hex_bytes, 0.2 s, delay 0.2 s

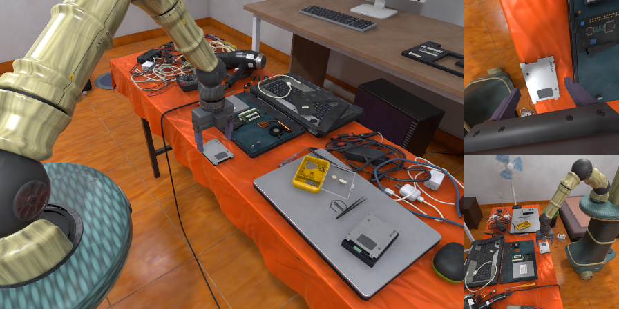R -55 580 740, 0 100 1, 82 -1 58, 88. Camera 1345, 0 65 76, 100 0 0

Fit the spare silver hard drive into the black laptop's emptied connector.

80180181D800800800332
